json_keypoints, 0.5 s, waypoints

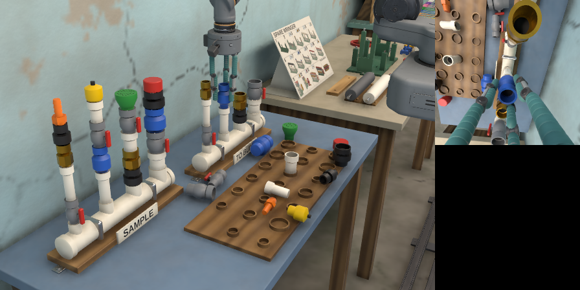R 676 -20 981, 0 0 -100, 63 77 0, 41. Base. Camera -55 1245 1504, 46 -78 -43, -86 -51 0
{"arm": {"points": [675.9, -20.5, 1100.8, 656.5, -43.9, 980.8, 695.2, 3.4, 980.8]}, "base": [0.0, 0.0, 0.000]}

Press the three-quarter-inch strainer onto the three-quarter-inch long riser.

{"arm": {"points": [675.3, -20.4, 1113.6, 653.2, -33.5, 993.6, 697.5, -6.9, 993.6]}, "base": [0.0, 0.1, 0.000]}
